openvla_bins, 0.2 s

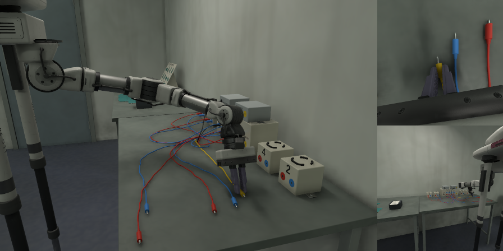R 154 189 763, 12 98 -13, -97 8 -24, 10. Base. Camera 1239, -1 -96 -29

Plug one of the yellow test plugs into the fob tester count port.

128 128 128 128 128 128 0 128 128 128
